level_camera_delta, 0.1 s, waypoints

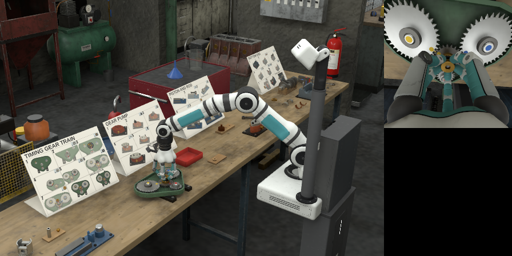R -123 1171 2041, 0 100 0, 100 0 10, 25, tips 0 -20 147, 19 -6 146, 12 16 146, -13 16 147, -20 -7 147. Base. Camera 1247, 0 41 91, 100 0 0

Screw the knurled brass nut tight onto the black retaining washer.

R500500500500499500501t500499500i501500500m501501500r500501500l499500500 B500500500
